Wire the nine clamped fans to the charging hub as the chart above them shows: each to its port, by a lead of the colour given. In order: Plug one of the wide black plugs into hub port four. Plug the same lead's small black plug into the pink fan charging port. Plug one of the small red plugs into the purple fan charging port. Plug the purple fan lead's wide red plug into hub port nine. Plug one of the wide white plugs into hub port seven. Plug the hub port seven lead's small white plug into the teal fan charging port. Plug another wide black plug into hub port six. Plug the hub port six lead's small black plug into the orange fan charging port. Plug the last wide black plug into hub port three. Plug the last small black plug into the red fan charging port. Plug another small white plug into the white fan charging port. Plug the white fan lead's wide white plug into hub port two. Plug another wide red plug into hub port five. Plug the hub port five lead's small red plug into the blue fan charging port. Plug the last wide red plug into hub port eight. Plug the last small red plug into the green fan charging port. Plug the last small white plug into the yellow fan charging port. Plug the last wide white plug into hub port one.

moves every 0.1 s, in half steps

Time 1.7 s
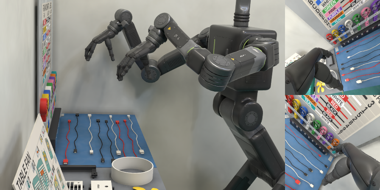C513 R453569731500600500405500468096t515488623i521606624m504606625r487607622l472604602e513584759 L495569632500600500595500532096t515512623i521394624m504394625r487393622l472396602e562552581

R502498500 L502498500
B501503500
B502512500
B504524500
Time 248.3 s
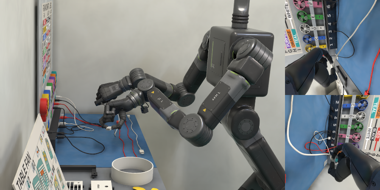C513 R454620718446564554429500429001t517536605i520559608m507545562r490544556l478542551e554611755 L472620629477564427595500470005t517468607i520440608m507454562r490457555l478458550e552606596

R471490417498458500500t504521486i503479485 L482494484500524502500
R471490419500458500500 L480494486500524502500
R471488417500458500500 L480492486502524500500
R471488419498458500500t503521486 L480492484502526500500
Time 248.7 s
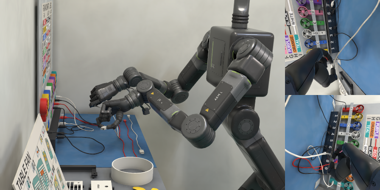C513 R447618702433564537452501412001t518536606i519559608m507545562r490544556l478542551e545607754 L468619627465564432589500454005t517468607i520440608m507454562r490457555l478458550e553604588

R471490419498460500500 L482494484502526500500
R471490419498460500500 L482494486500524500500
R471490417498458500500 L482492486500524500500
R471490417498456500500 L480492486500524502500
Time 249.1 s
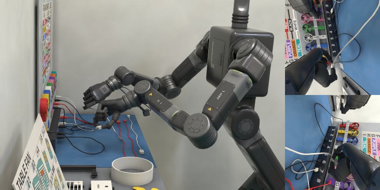C513 R441616685426565517477500403001t518536606i519559608m507545562r490544556l478542551e535601752 L463618624454564439580500440005t517468607i520440608m507454562r490457555l478458550e554601581

R469490419500458500500 L480492486500526502500
R469490419500458500500 L482492486500526500500
R469490419498460500500 L482492484500526500500t501493496i501511493m499500501
R466494426498462500500 L482492484502524500500
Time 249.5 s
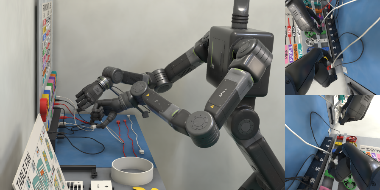C513 R435615668424565496505500400001t518536606i519559608m507545562r490544556l478542551e524593746 L459617622444564447569500427005t517468607i520440608m507454562r490457555l478458550e554597573

R454504441498472500500 L480494486502524500500
R442516459500482500500 L480492486502524500500
R436522474500490500500 L482494488500524500500
R441522483 L482492488500524502500
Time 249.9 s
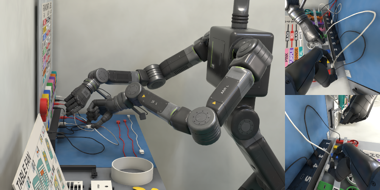C513 R426617659425565486519500402001t518536606i519558608m507545562r490544556l478542551e516587734 L455616620438565456558500418005t517468607i520440608m506454563r490457555l478458550e554592567

R457514492 L487494492500518502500
R475506497 L491494493500512500500t501492496i501513492
R488500500t503519488i504482487 Lt501493496i501511492
Rt503515491i503485490m500500499r500500499l500500499 L500496500500504500500
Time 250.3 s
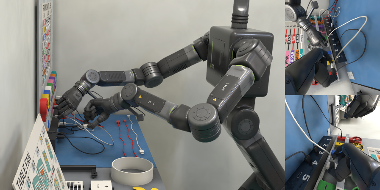C513 R417620657425565485520500402001t518536606i519559608m507545562r490544556l478542551e513584727 L452616618433564463548500412005t517468607i519440608m506454563r490457555l478458550e553588564

R502498502t502511494i502489493
Rt501509495i502491495
L502498500
Rm500500501
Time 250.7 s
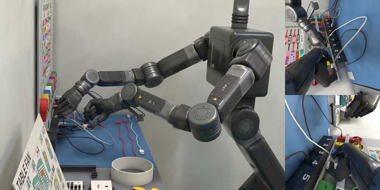C513 R417620657425565485520500402001t519535606i519559608m507545561r490543555l478542550e513584727 L452616618432564464547501412006t517468607i520440607m506454563r490457555l478458550e553588564

R500496500500500502500
R494496499502500502500
R490494497504500501500
R490496497506500501500
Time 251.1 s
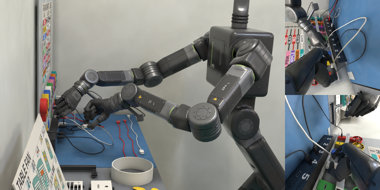C513 R416620657425564486520501402002t519535606i519559608m507545562r490543555l478542550e512583725 L452616618432564464547501412006t517468607i520440607m506454563r490457555l478458550e554588564

R492496501
R497498504
R498496502
R498496498
